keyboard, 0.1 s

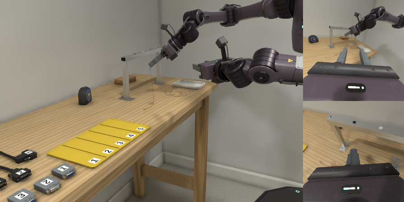R -6 243 1286, -77 63 5, 7 0 100, 0. L 168 198 1003, -36 6 93, 92 -12 36, 38. Camera 384, -1 31 95, 100 3 0

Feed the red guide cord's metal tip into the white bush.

R> d2 r20 w9 q1 L> a7 f7 w20 q2 j1 x14
